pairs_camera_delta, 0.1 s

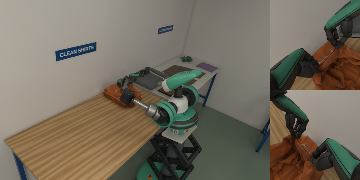R -51 -75 2018, -39 82 42, -91 -42 -2, 0, tips 16 38 122, 21 45 124, 6 47 125, -13 47 122, -28 49 109. L -128 -34 1938, -13 68 72, 45 69 -57, 0, tips 16 -38 125, 22 -52 126, 3 -52 126, -12 -48 121, -27 -49 109. Base. Camera 1964, 11 -85 -51

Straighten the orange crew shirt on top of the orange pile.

R: position x=+2 y=+1 z=+0 thumb thumb_x=+3 thumb_y=+23 thumb_z=-10 index index_x=-2 index_y=-14 index_z=-7 middle middle_x=-1 middle_y=-9 middle_z=-5 little little_x=+0 little_y=+0 little_z=+0 | L: position x=+1 y=+1 z=-1 rotation rx=-0.1 ry=+0.0 rz=+0.0 grip=+1 thumb thumb_x=+4 thumb_y=-35 thumb_z=-17 index index_x=-4 index_y=+22 index_z=-10 middle middle_x=+1 middle_y=+9 middle_z=-5 ring ring_x=+0 ring_y=+1 ring_z=+0 little little_x=+0 little_y=-1 little_z=+0
